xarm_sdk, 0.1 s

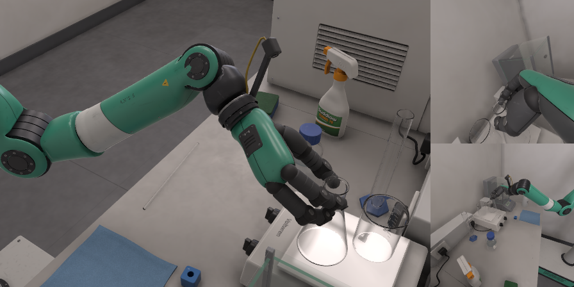R 788 248 254, 74 34 -58, 41 -91 0, 29, tips 22 31 153, 30 80 155, 5 80 154. Camera 887 -217 727, -41 64 -65, 84 54 0
arm.set_servo_cartesian([787.9, 248.0, 253.6, -179.8, -54.7, 24.3])
arm.set_gripper_position(205)
arm.move_thumb(21.6, 31.0, 152.7)
arm.move_index(30.3, 80.3, 154.7)
arm.move_middle(5.3, 80.0, 153.9)

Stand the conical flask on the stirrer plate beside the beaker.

arm.set_servo_cartesian([795.1, 247.8, 241.6, -179.7, -54.9, 24.3])
arm.set_gripper_position(102)
arm.move_thumb(23.6, 49.7, 148.0)
arm.move_index(29.4, 67.1, 151.0)
arm.move_middle(5.7, 75.1, 152.1)
